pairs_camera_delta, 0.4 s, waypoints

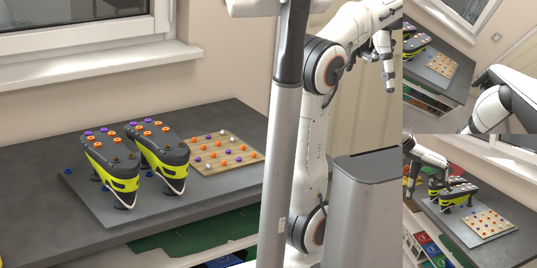R 418 -150 1685, -4 90 44, -45 -41 80, 97, tips 21 -16 175, 22 143 178, 9 62 108, -14 57 95, -31 55 88. Base. Camera 981, 4 -90 -44

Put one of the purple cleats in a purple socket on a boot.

position x=-20 y=+8 z=+15 rotation rx=+0.0 ry=-1.5 rz=-0.6 grip=-22 thumb thumb_x=+0 thumb_y=+17 thumb_z=+1 index index_x=+0 index_y=-15 index_z=+0 middle middle_x=+0 middle_y=+0 middle_z=-2 ring ring_x=+0 ring_y=+0 ring_z=-2 little little_x=+1 little_y=+0 little_z=-3
